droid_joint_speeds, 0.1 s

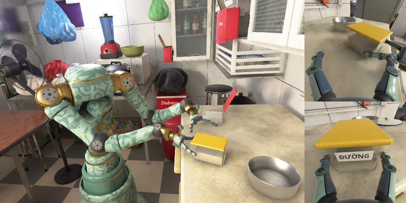R joints 42 -21 -56 67 -39 -45 147, 488 234 33, 89 39 -22, 40 -92 0, 83, tips 0 -50 96, 0 48 97. L joints 8 26 29 110 -109 59 -129, 448 320 61, 90 -34 -26, -36 -93 0, 83, tips 0 58 91, 0 -57 91. Torso joints 278. Camera 884 -234 461, -77 53 -36, 59 80 -8

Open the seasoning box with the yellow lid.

[0.00, 0.00, 0.00, 0.00, 0.00, 0.00, 0.00, 0.02, 0.000, 0.000, 0.000, 0.000, 0.000, 0.000, 0.00, 0.00, 0.00, 0.00, 0.00, 0.00, 0.00, 0.00, 0.000, 0.000, 0.000, 0.000, 0.000, 0.000, 0.000]
